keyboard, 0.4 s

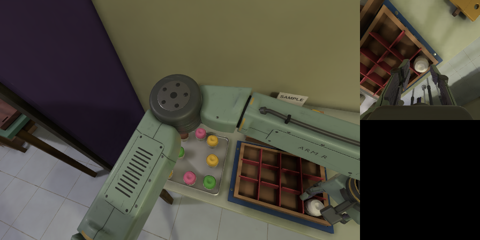R 297 515 65, 0 100 0, 46 0 -89, 48. Base. Camera 584, -10 82 56, 99 12 0

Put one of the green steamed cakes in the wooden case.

> a65 r26 w17 e1 z7
